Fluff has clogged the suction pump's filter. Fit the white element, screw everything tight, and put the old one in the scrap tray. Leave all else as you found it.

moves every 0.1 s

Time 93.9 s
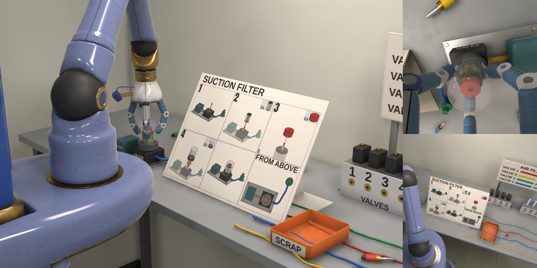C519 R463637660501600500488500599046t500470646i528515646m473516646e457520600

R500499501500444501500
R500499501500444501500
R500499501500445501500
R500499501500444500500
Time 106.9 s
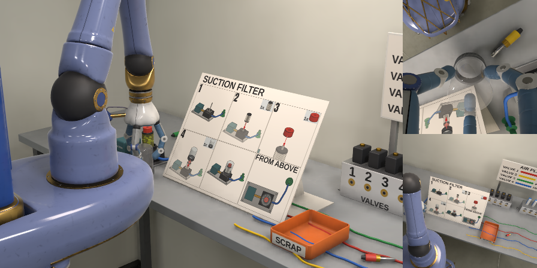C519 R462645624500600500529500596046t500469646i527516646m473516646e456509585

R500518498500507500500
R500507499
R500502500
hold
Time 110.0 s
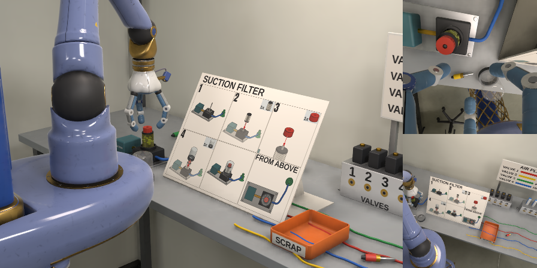C519 R463627648500600499526499403061t500462646i533519646m466520646e436512593

R501501534501551499500
R500500524501543499500
R500500515500530499500e485512513
R500500507501516500500e488507507
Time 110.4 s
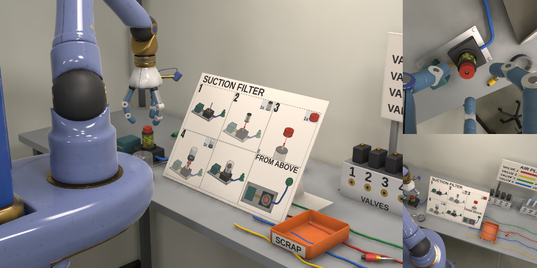C519 R463627659500600499463499407061t500462646i533519646m466520646e430519601

hold
hold
hold
R500507500t500502500i498499500m502499500e496505505
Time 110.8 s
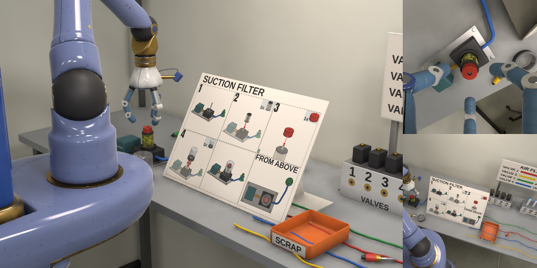C519 R463627660500600500459500409061t500462646i533519646m466520646e429520602

R501515500t500507500i493496500m507496500e493510509
R501516500t500511500i490494500m510494500e493510509
R500512499t500511500i490494500m510494500e495508507
R500506499t500503500i495497499m505497499
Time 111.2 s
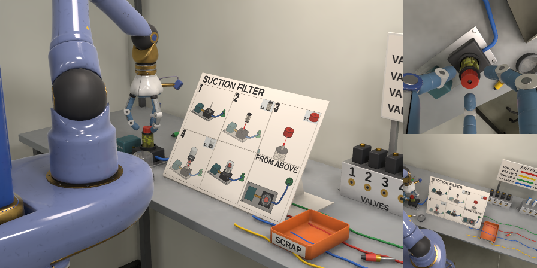C519 R463634660500600500459500409041t500472646i525514646m475515646e426524606

Rt500513496i483490493m517490493
Rt500502500i499499500m502499500
Rt500509497i489494496m511494496
Rt500509496i488493494m513493494
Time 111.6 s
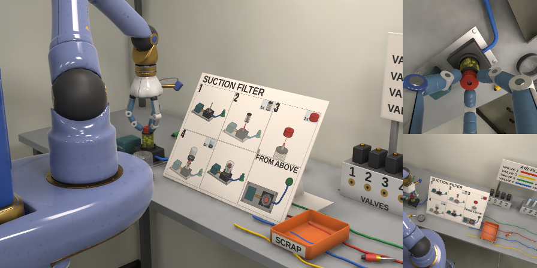C519 R463634660500600500459500409025t500479645i517510644m483510644e426524606

Rt500508497i490494495m510494495
Rt500506498i490494495m510494495
hold
R501499500500496500500
R501500500500477500500
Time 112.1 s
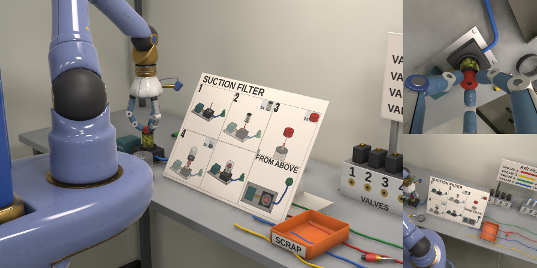C519 R463634660500600500461500408020t500482644i515509644m484509644e426524606

R500500501500456500500
R500499501500446500500m511495495
R500500500500445501500
R500500500500445501500
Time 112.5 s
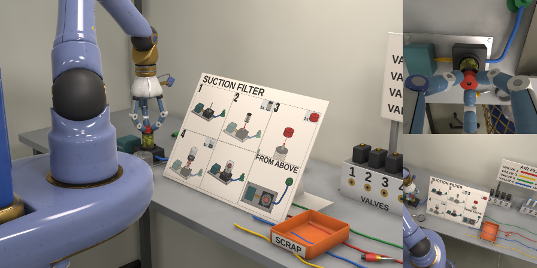C519 R463634660500600500534500406020t500482644i515509644m484509644e432521604

R500500500500445501500
R500500500500445501500
R500500500500444501500
R500500499500445501500t500507497
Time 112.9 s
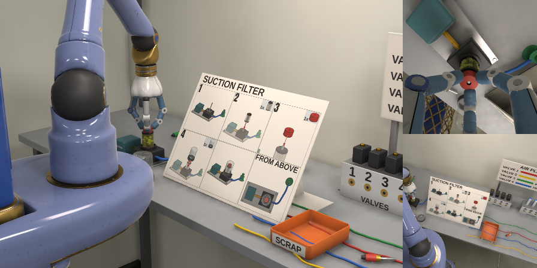C519 R463634660500600500592500462020t500481644i515509644m485509644e440520603

R500500499500445501500
R500500499501444501500
R500500499501444501500
R500500499500444500500
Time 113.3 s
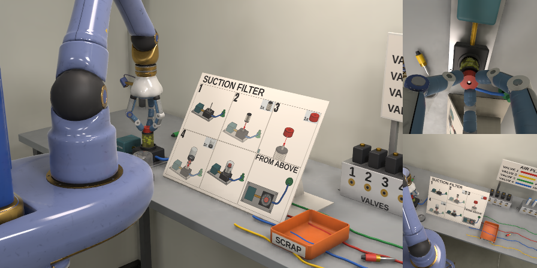C519 R463634660500600500590500543020t500481644i515509644m485509644e446518601

R500500499500445500500
R500500499500445501500
R500500499500445501500
R500500499500445501500
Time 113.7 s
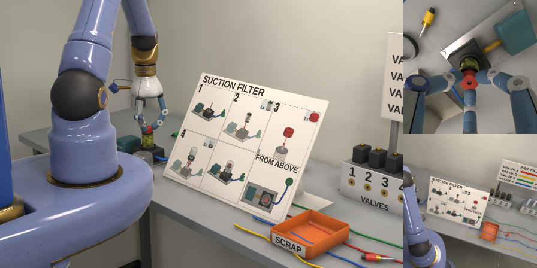C519 R463634660500600501529499596020t500482644i515509644m485509644e453518599

R501500499500445500500
R501500499500445500500
R501500499500445500500
R501500499500445501500
